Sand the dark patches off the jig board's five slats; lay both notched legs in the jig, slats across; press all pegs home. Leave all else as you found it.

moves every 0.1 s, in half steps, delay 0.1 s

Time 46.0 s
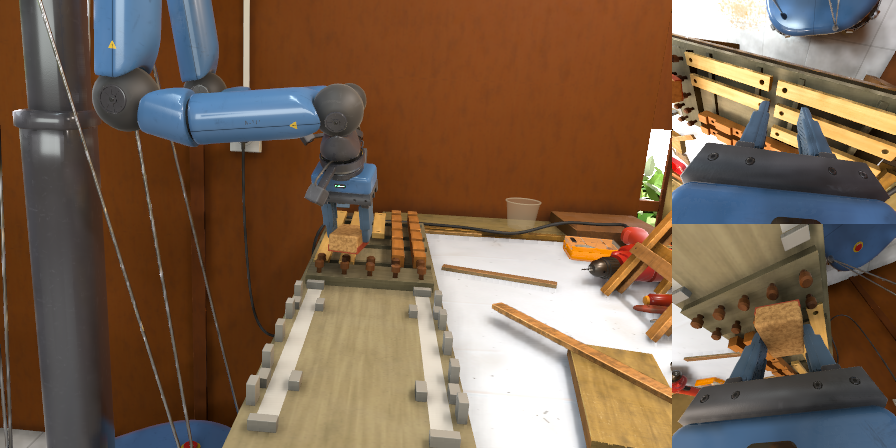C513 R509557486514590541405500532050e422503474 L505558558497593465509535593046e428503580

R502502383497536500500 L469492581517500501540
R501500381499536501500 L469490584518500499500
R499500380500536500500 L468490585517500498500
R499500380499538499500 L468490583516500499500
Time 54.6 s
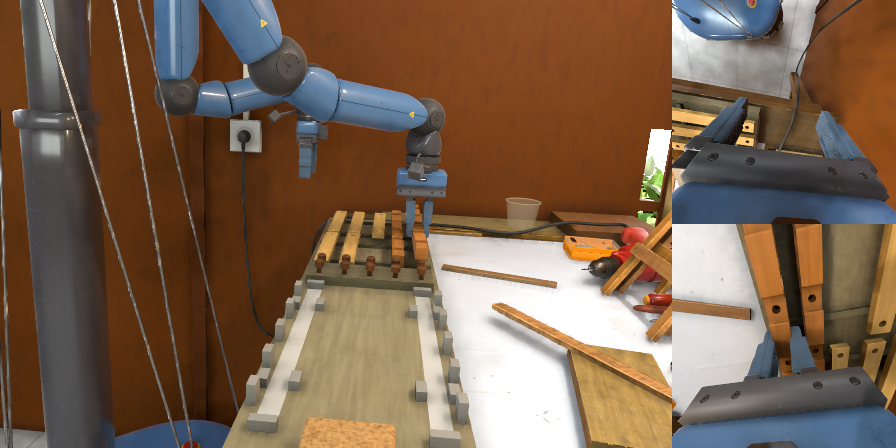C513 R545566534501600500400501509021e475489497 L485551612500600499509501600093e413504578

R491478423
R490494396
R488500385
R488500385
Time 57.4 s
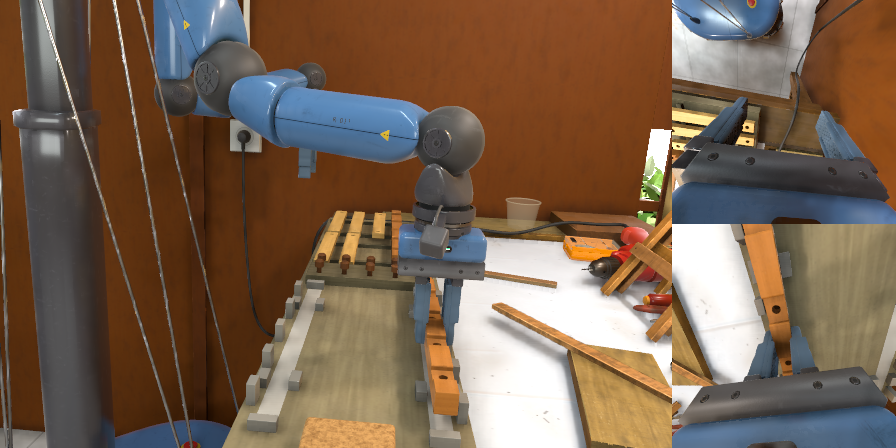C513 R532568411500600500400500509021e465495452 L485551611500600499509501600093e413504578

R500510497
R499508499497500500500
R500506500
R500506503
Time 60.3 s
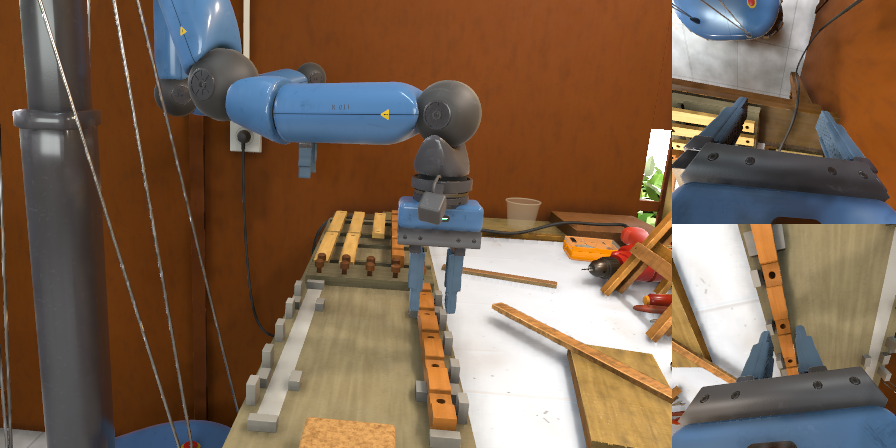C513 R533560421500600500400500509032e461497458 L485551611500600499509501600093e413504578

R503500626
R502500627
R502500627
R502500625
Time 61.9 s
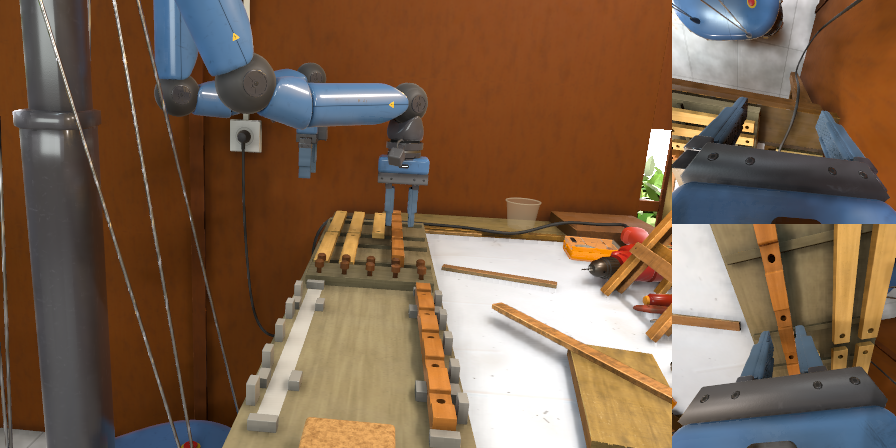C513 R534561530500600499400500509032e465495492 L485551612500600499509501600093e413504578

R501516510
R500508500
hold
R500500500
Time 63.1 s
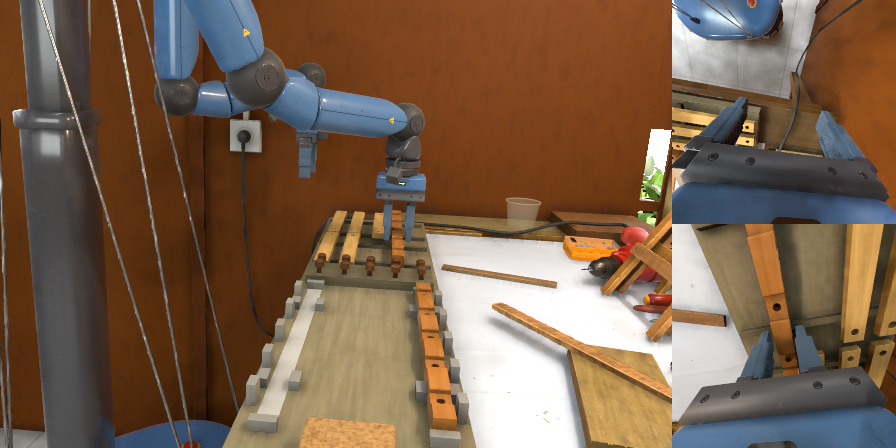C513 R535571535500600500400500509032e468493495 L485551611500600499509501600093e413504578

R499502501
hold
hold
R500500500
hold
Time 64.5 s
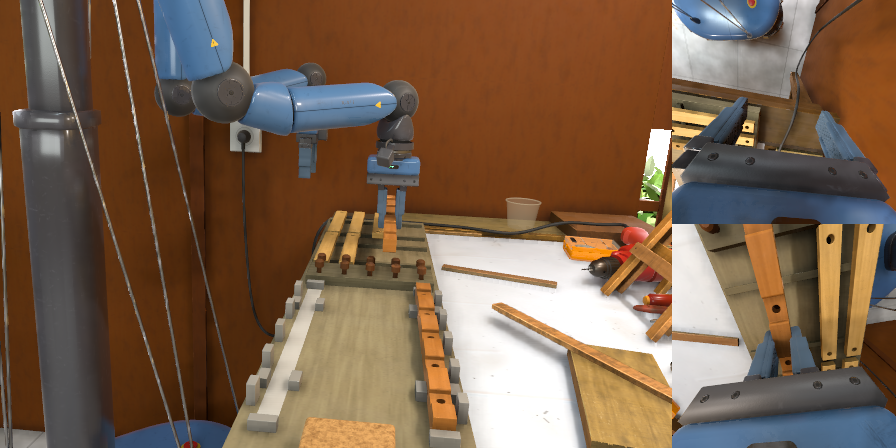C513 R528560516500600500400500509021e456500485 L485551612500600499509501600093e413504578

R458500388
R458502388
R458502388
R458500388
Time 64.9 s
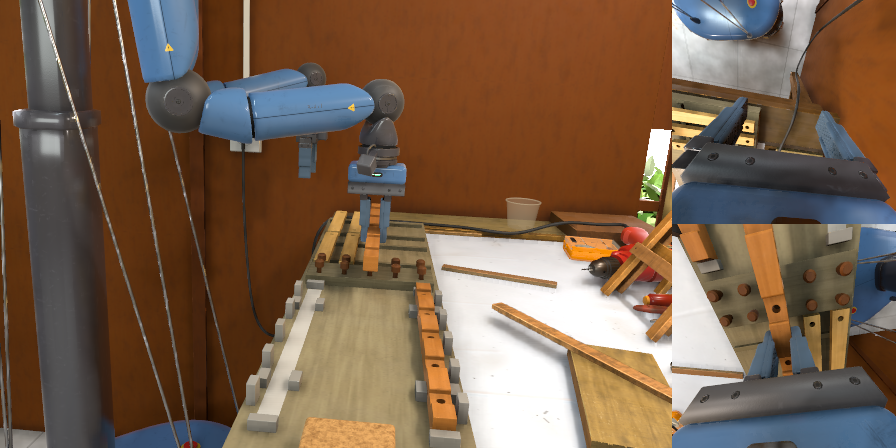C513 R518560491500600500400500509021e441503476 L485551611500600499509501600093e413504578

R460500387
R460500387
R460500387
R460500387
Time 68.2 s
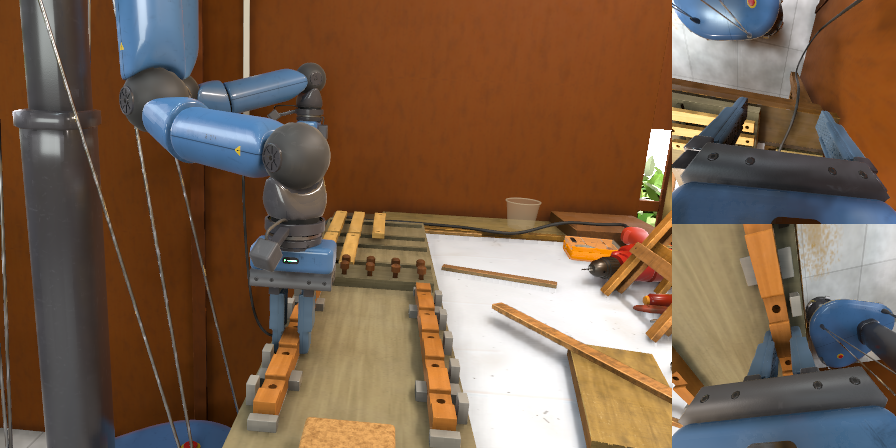C513 R490574415500600500400500509021e434504470 L485551612500600499509501600093e413504578

hold
R500500500500500500500
hold
hold
hold
R500498500
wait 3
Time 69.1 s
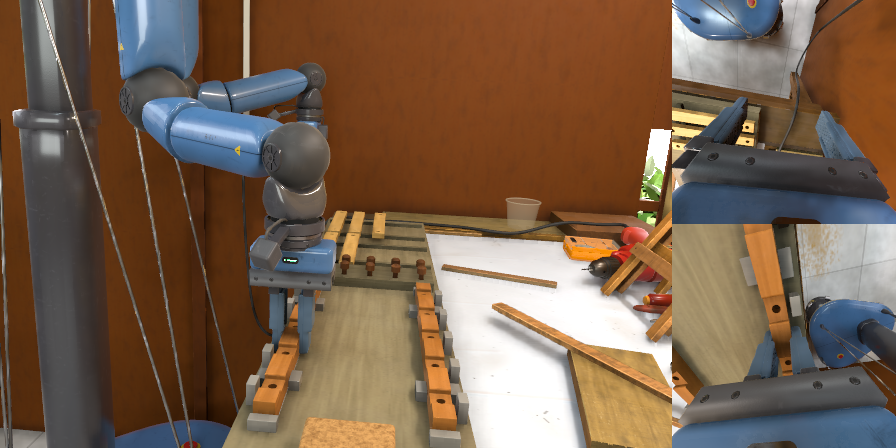C513 R490574415500600500400500509021e434504471 L485551611500600499509501600093e413504578

R500500500500500500514
hold
hold
hold
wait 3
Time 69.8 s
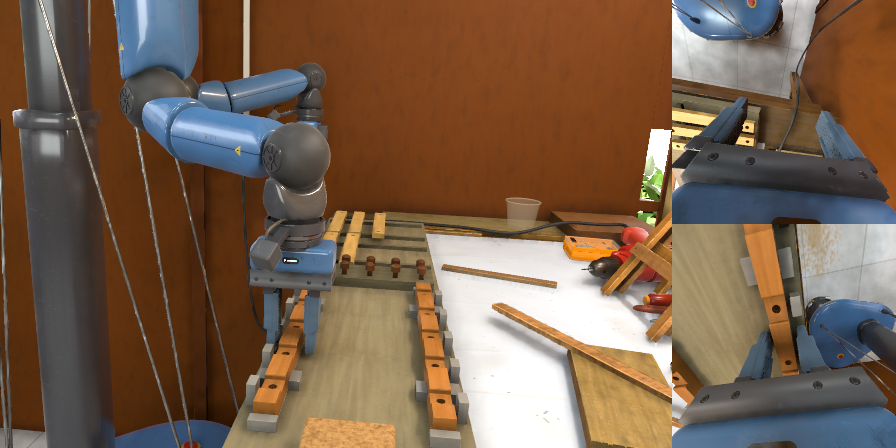C513 R490574415500600500400500509035e434504471 L485551611500600499509501600093e413504578

hold
R500474500
R500448503
R504440519
R509444541
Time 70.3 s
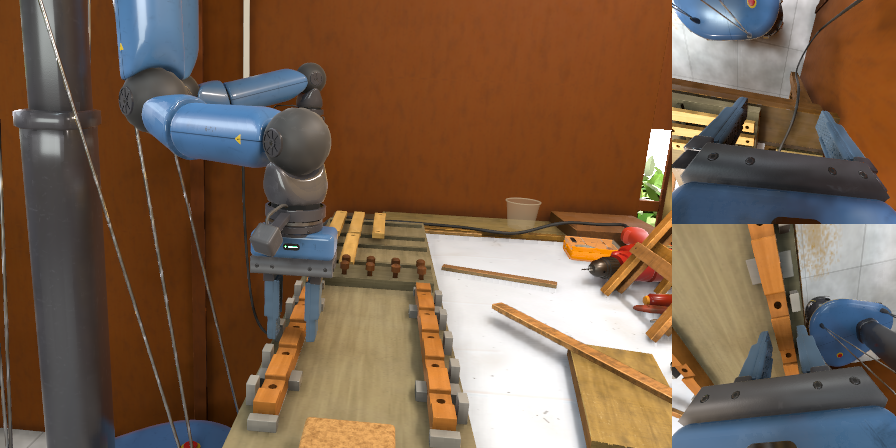C513 R490568415500600500400500509035e434504471 L485551611500600499509501600093e413504578

R515466574
R520490602
R522500614
R523500618
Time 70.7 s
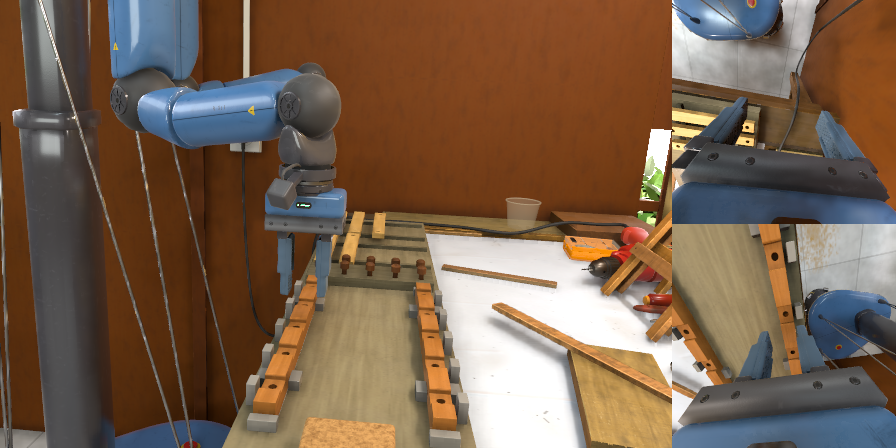C513 R493560430500600499400500509035e428504476 L485551611500600499509501600093e413504578

R523502618
R523502618
R526500618
R526502618
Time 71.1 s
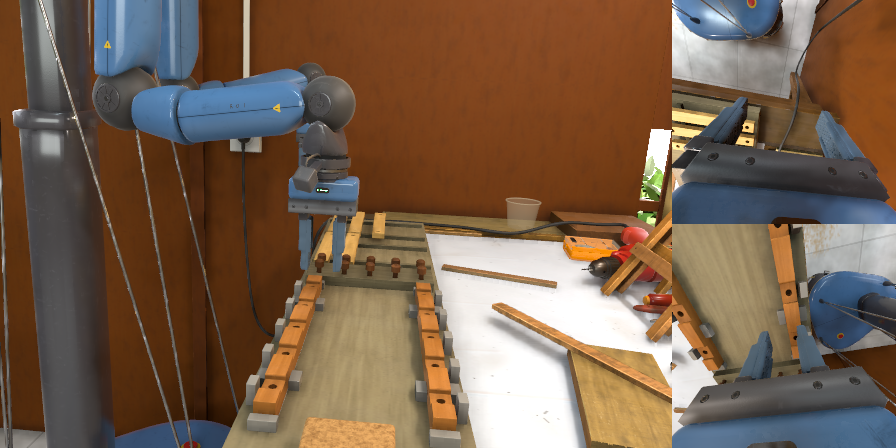C513 R499560456500600499400500509035e421503476 L485551612500600499509501600093e413504578

R525502617
R525500620
R525500620
R523502618
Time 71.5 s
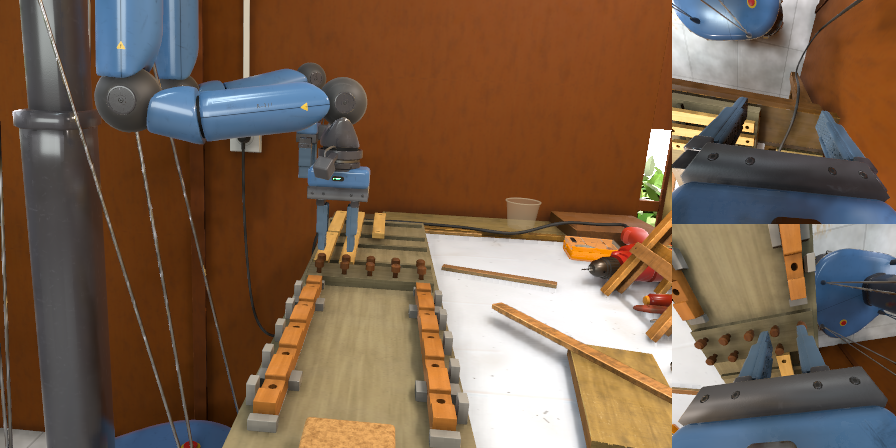C513 R504560482500600499400500509035e425504473 L485551611500600499509501600093e413504578

R523502612
R524504604
R516520575
R507534543
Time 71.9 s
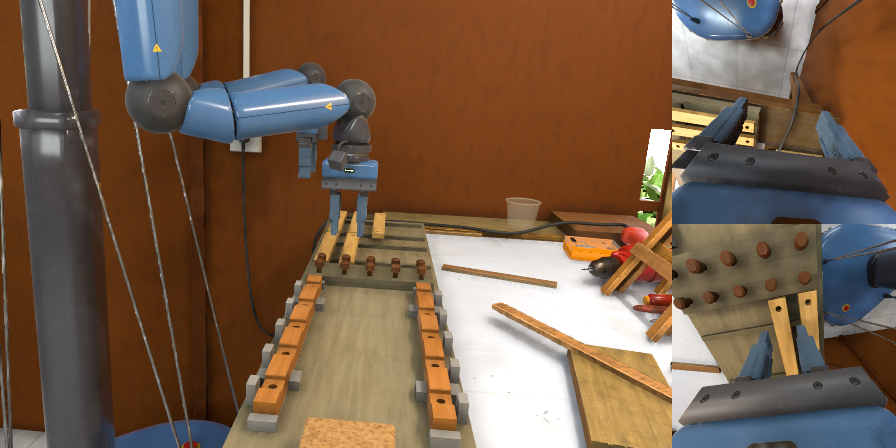C513 R509561507500600499400500509035e436504475 L485551611500600499509501600093e413504578

R504532519
R503520503
R501508499
R500502500
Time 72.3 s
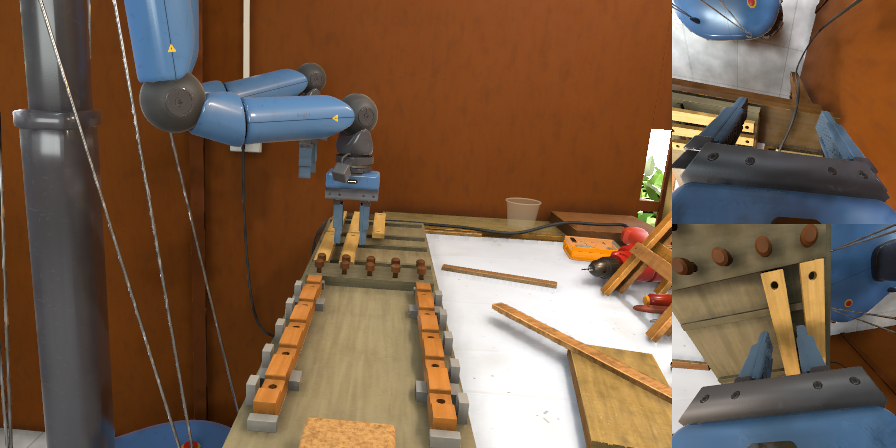C513 R510567512500600499400500509035e439504477 L485551612500600499509501600093e413504578

hold
hold
R500514500
R500526500
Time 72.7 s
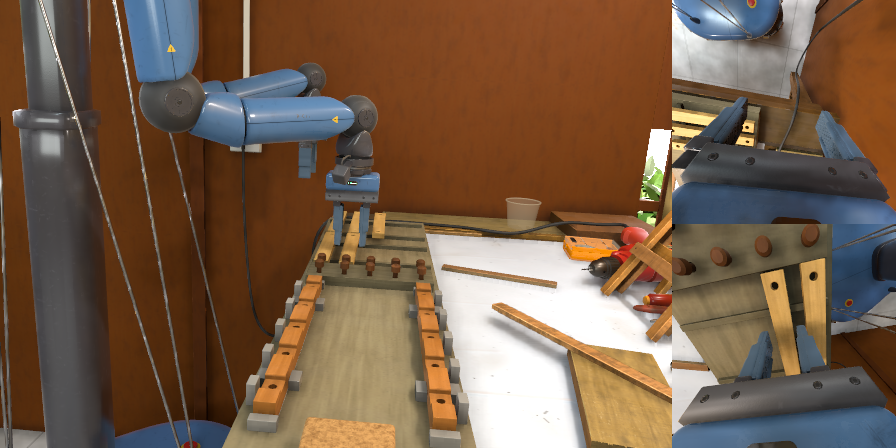C513 R510568512500600500400500509035e439504477 L485551612500600499509501600093e413504578

R500526500
R500520500500500500465
R500514500
hold
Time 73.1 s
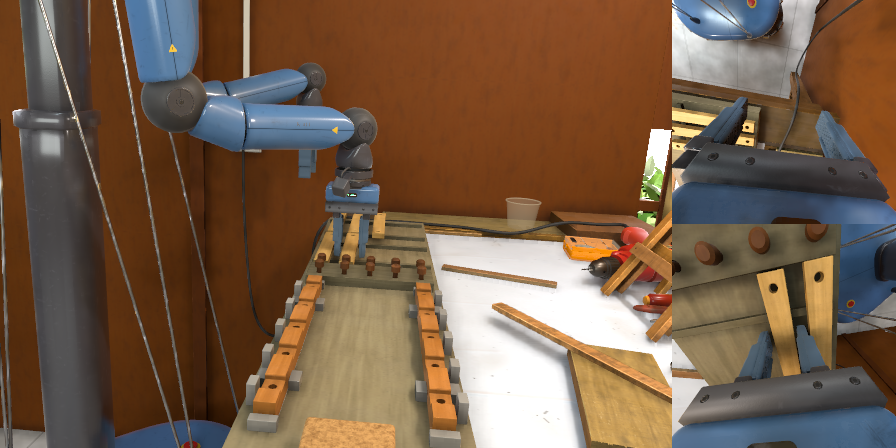C513 R510573512500600500400500509035e439503477 L485551611500600499509501600093e413504578

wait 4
R500500500
hold
hold
R500472500
R500446497
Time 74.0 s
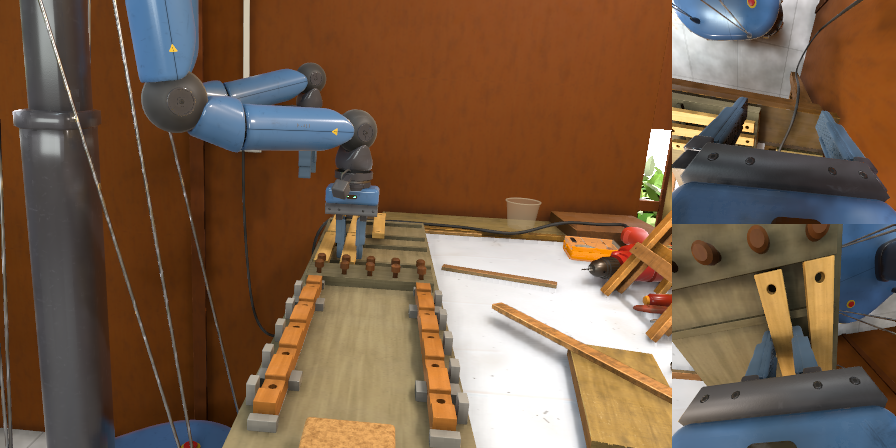C513 R510574512500600500400500509025e439503477 L485551612500600499509501600093e413504578

R496446484500506500500
R497458467500512500500
R498476436500522500500
R494494409500532500500
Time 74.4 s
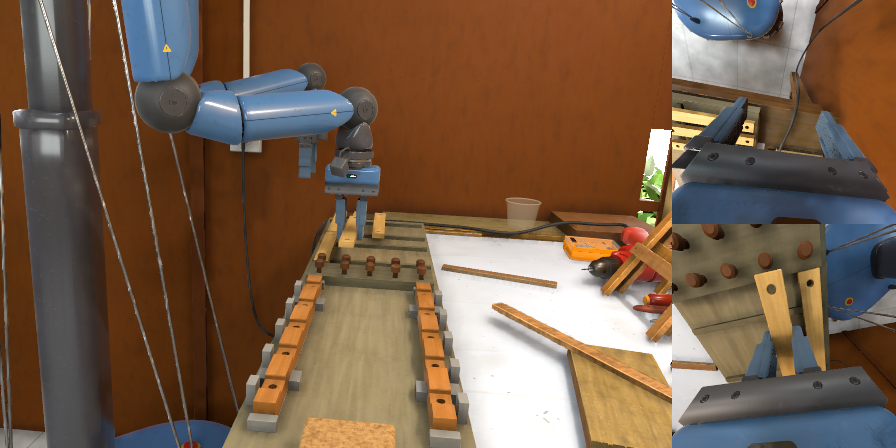C513 R510563509500600500401500514025e437504476 L485551612500600499509501600093e413504578

R493500394500536500500
R493500388499538499500
R495500387497540500500
R495500387499540501500
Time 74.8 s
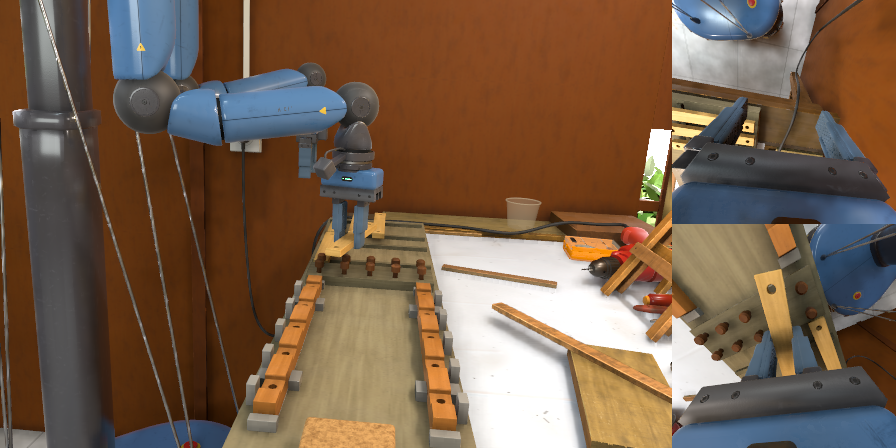C513 R509562486500600501408500540025e429504473 L485551611500600499509501600093e413504578

R493500388499540501500
R495502387497540500500
R495500384499540499500
R495500384499540499500
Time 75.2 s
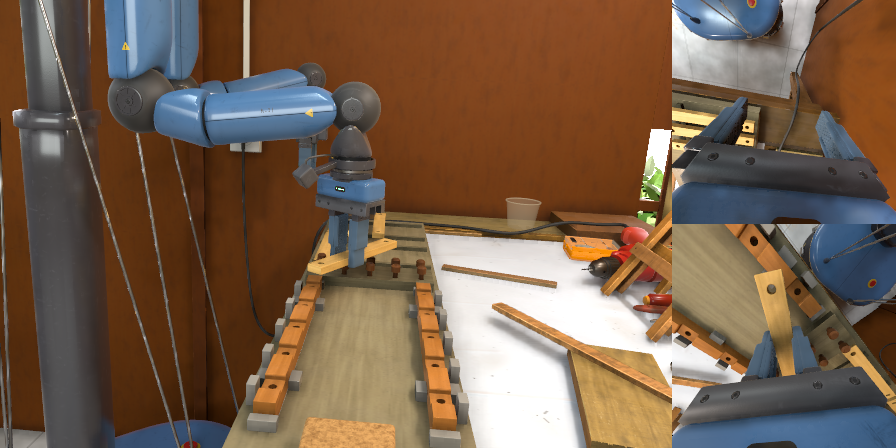C513 R507562462500600501425499566025e428504474 L485551612500600499509501600093e413504578

R494500385497540500500
R494500385499540501500
R495500387499540501500
R496500385497540500500
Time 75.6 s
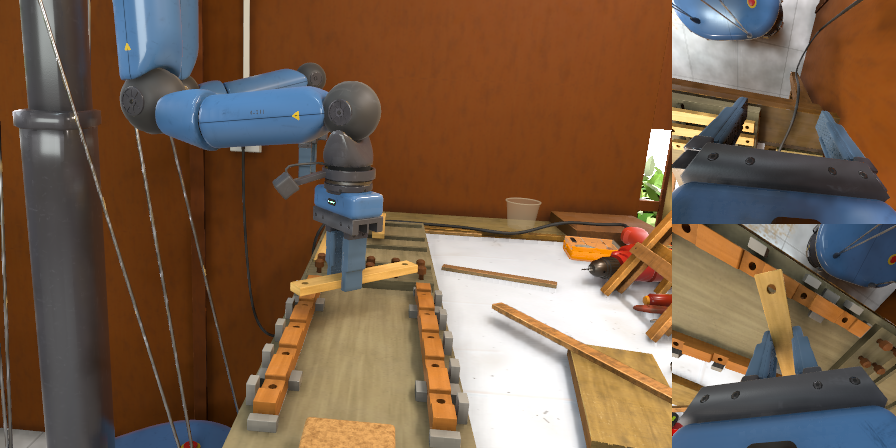C513 R506562436500600501448499585025e434504472 L485551611500600499509501600093e413504578

R495498384497540500500
R495498384499540501500
R495500384500538500500
R495500387499538499500
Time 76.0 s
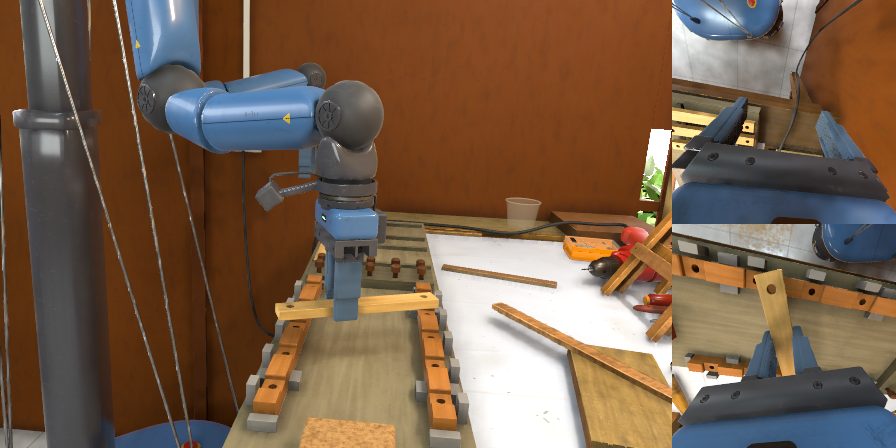C513 R505562411500600500476500597025e444502463 L485551612500600499509501600093e413504578

R494498401497540500500
R497500418499536501500
R498512439499522501500
R498524460500508500500
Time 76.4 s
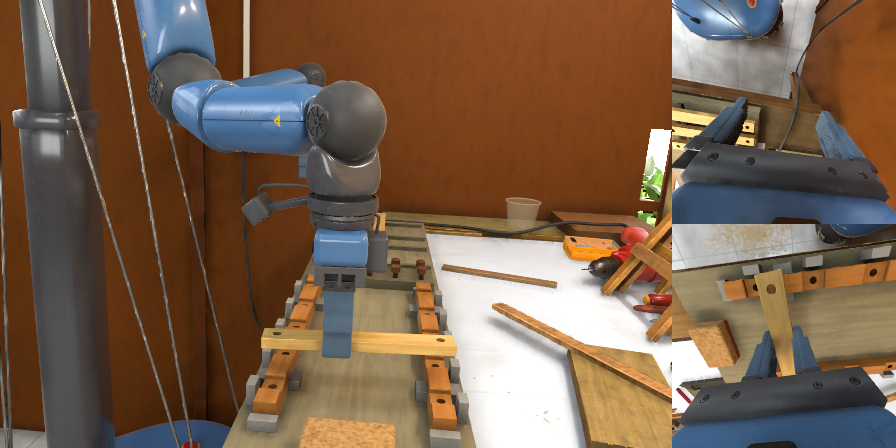C513 R503562389500600500505500600025e451498450 L485551611500600499509501600093e413504578

R499524482499502499500
R500516494
R500508500
hold
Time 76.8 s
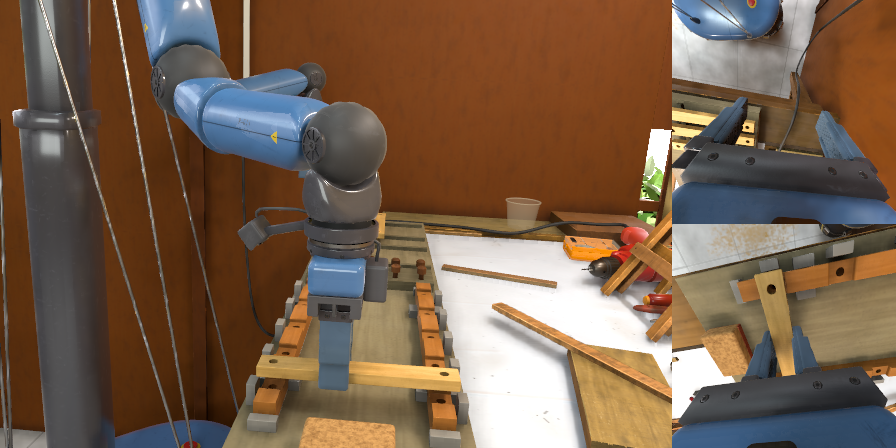C513 R503567384500600500509500600025e454497446 L485551611500600499509501600093e413504578

hold
R500504500500500497500
R501508499500502494500
R501508499500502494500
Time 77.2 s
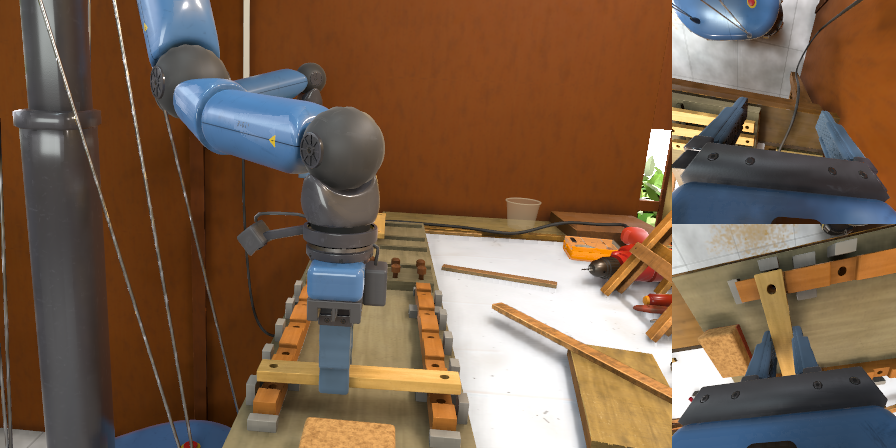C513 R503568384502600500509500600025e453497446 L485551611500600499509501600093e413504578

R500506500500500494500
R497506503
R496504501
R496504501500500503500
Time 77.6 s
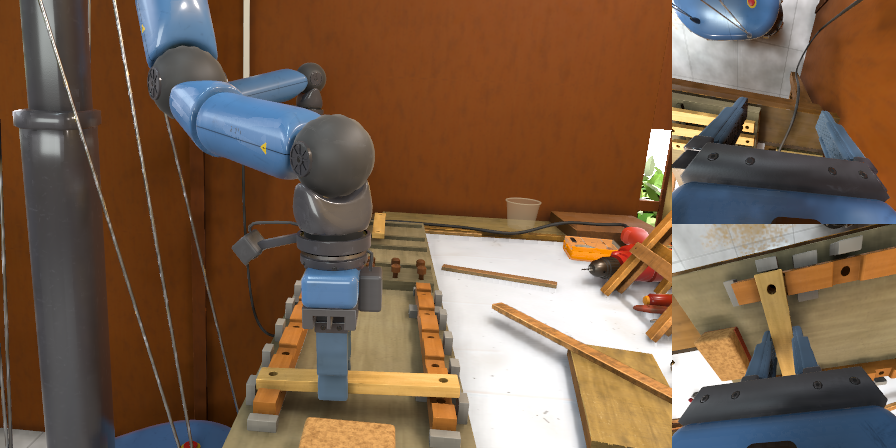C513 R503570384505600500510500600025e452497446 L485551611500600499509501600093e413504578

R499506501500500506500
R500508500500500506500
R500506500500500506500
hold
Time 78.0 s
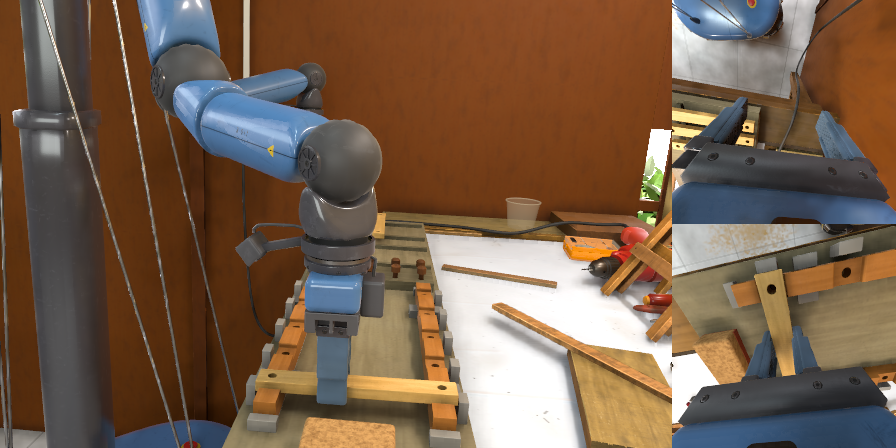C513 R503571384501600500510500600025e453497445 L485551612500600499509501600093e413504578

hold
R500502500
hold
R500502500501500499511
hold
R500502500499500499500
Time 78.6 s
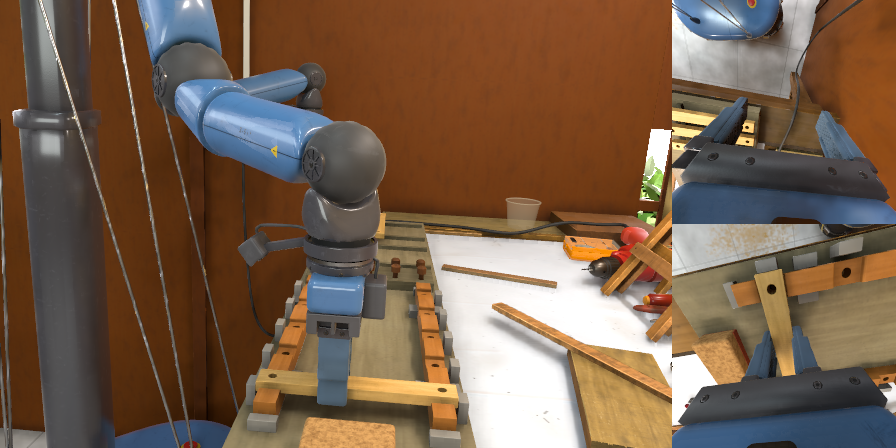C513 R503571384500600501510499600025e454496445 L485551612500600499509501600093e413504578

hold
hold
hold
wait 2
R500472500
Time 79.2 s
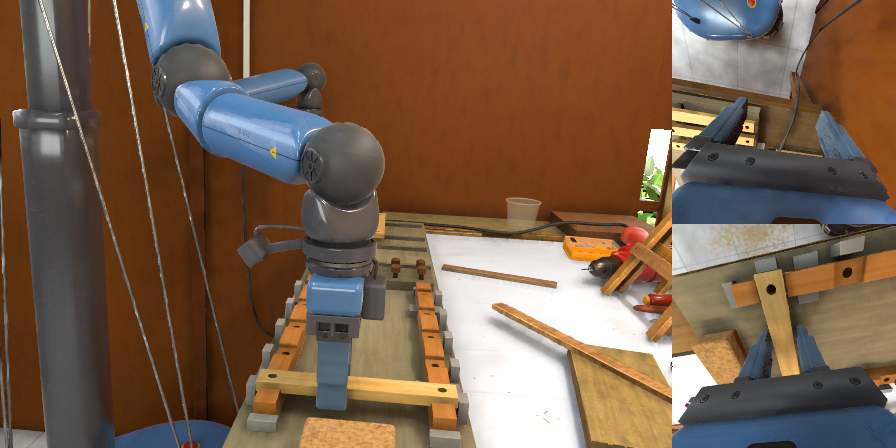C513 R503571384500600500510500600036e454496445 L485551611500600499509501600093e413504578

R500446506500498500500
R499446525500492500500
R497462549501482501500
R498482579501472501500
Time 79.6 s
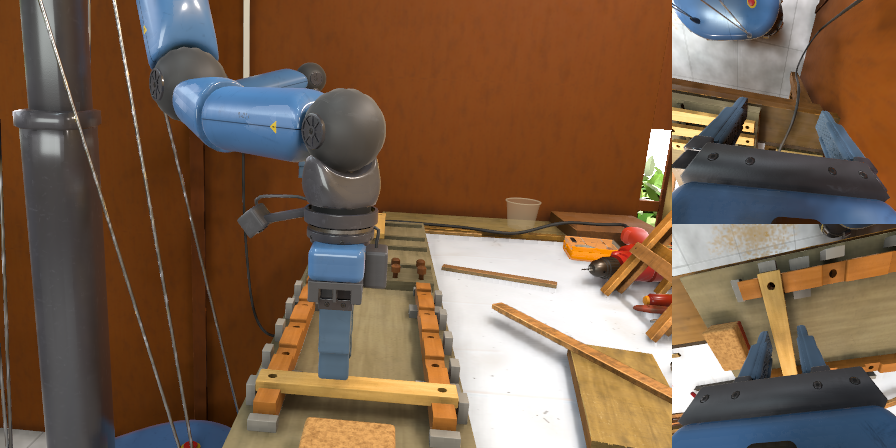C513 R503563386501600500507500600036e452498448 L485551611500600499509501600093e413504578

R497496605500464500500
R496500619500458500500
R495500623500456500500
R495500626503456500500
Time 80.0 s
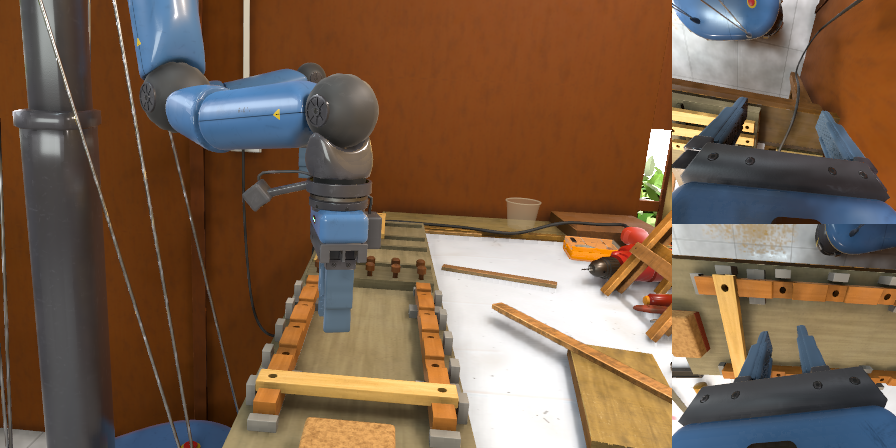C513 R502560407500600499481501598036e444502462 L485551611500600499509501600093e413504578

R496502624503458500500
R496502624500456500500
R495502626500456500500
R495500626503456500500
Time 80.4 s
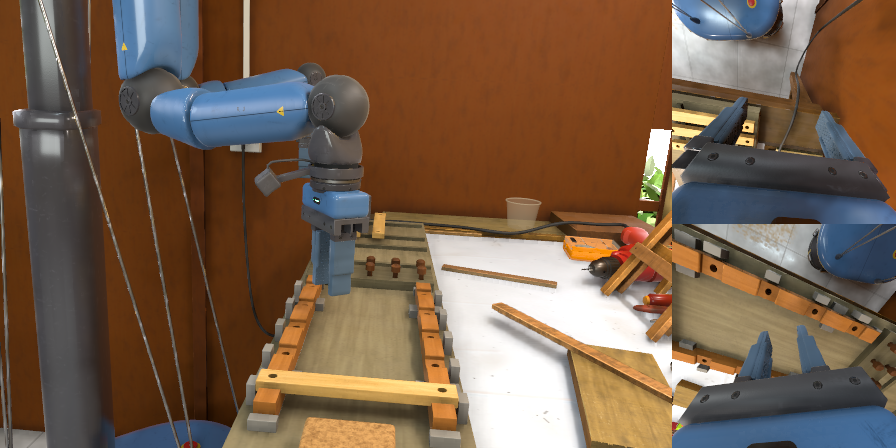C513 R501560435500600499449501586036e431504474 L485551612500600499509501600093e413504578

R496500624503456500500
R496502624503456500500
R496502624503456500500
R498500626501456499500
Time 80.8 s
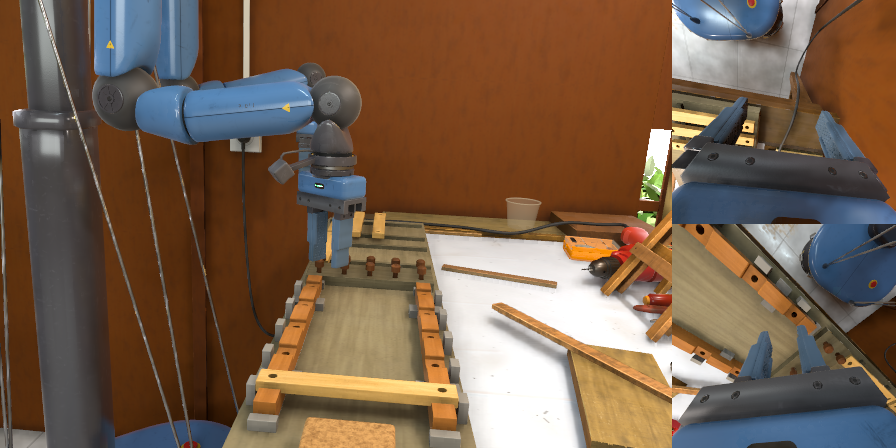C513 R500560463500600499424500565036e421503475 L485551612500600499509501600093e413504578

R498502626501456499500
R498502626501458501500
R498500623501458501500
R498500612503458500500
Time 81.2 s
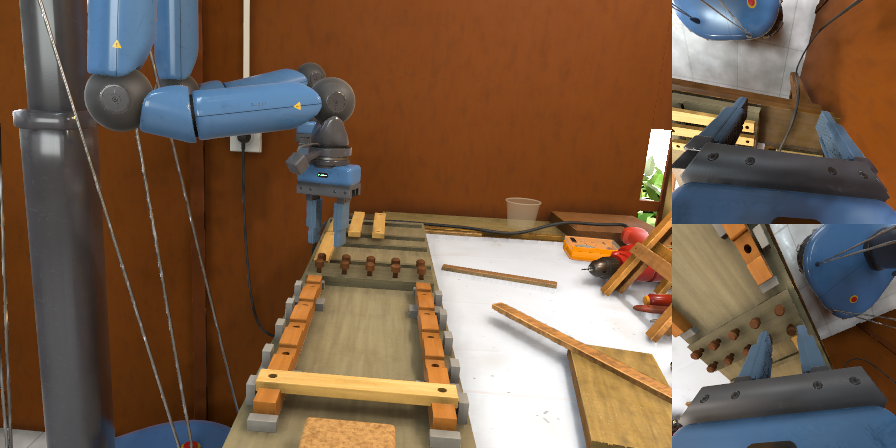C513 R499560490500600499407501536036e422503471 L485551611500600499509501600093e413504578

R497504593503462500500
R499518566503476500500
R500532541
R502530520
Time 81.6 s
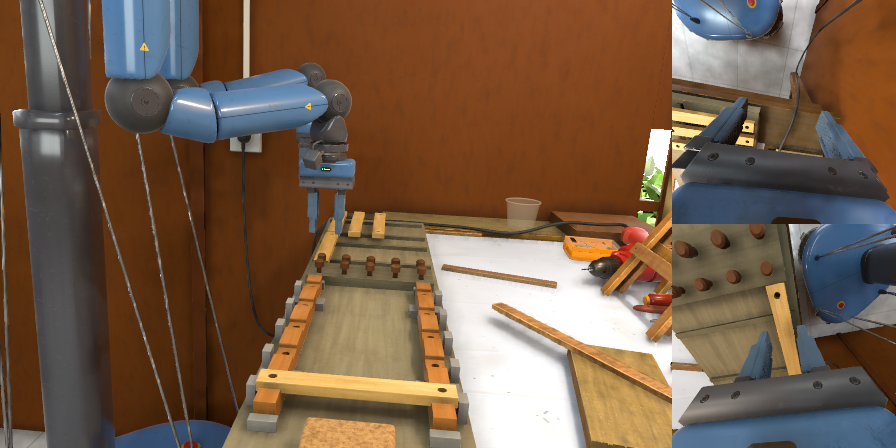C513 R498562510500600500401500510036e428504472 L485551612500600499509501600093e413504578

R500520506500500500500
R500510500
hold
hold
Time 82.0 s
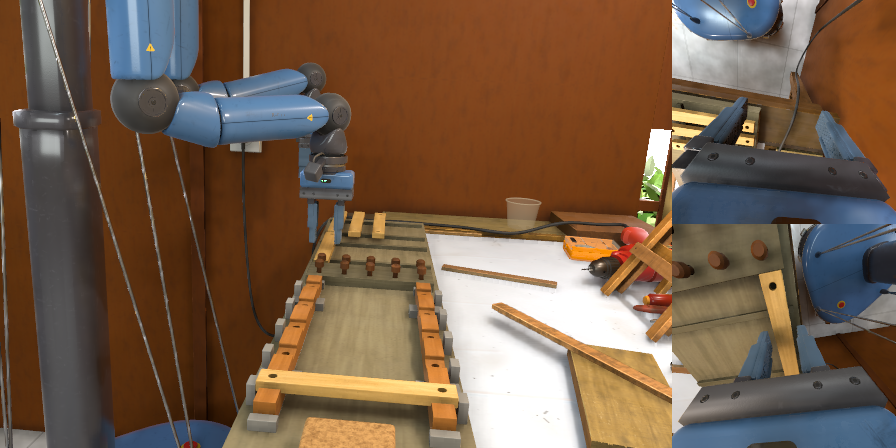C513 R498567513500600500400500509036e430504472 L485551611500600499509501600093e413504578

hold
R500514500
R500528500
R500528500
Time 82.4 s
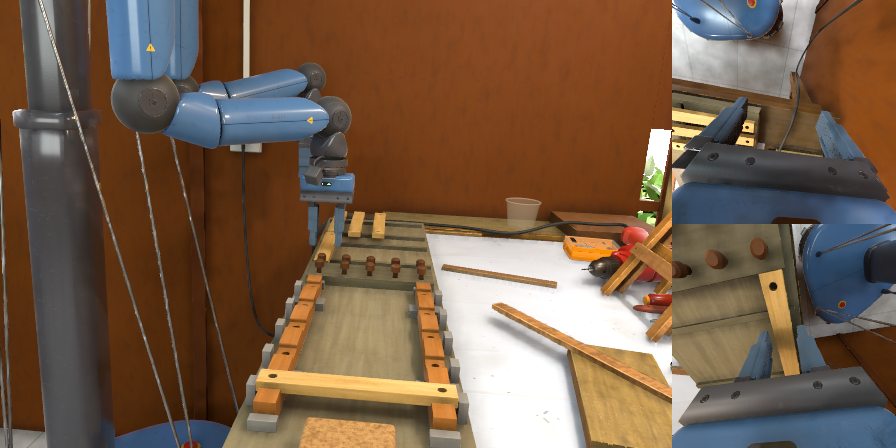C513 R499569513500600500400500509036e430504473 L485551612500600499509501600093e413504578

R500522500500500500464
R500512500
R500504500
hold
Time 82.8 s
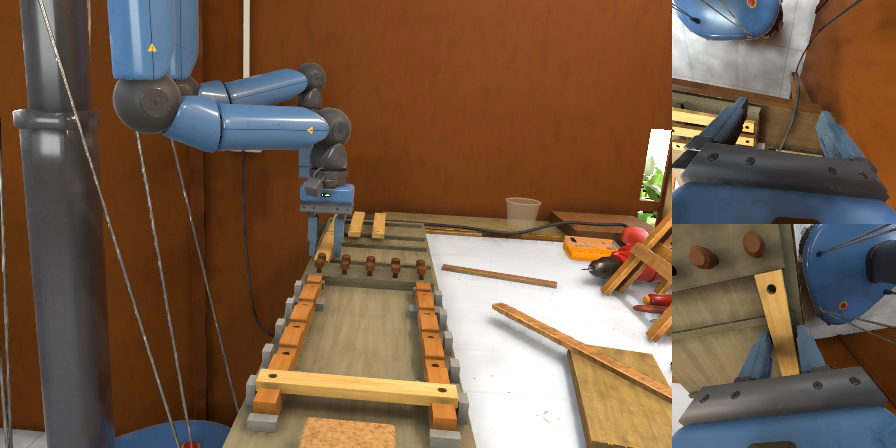C513 R499573513500600500400500509030e430504473 L485551612500600499509501600093e413504578

R500500500
hold
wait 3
R500472500
R500444497
